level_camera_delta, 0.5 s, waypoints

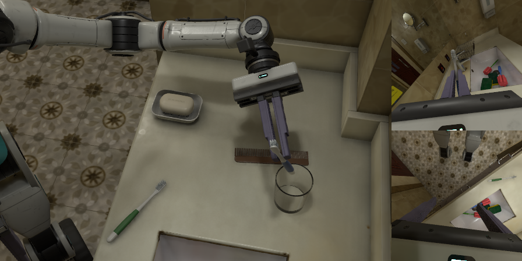R -343 728 251, 0 100 0, 83 0 55, 128. L 133 786 513, 12 25 -96, -94 35 -2, 9. Camera 1017, -3 81 59, 100 3 0

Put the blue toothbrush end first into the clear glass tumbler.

R500500500 L507552506500500500491
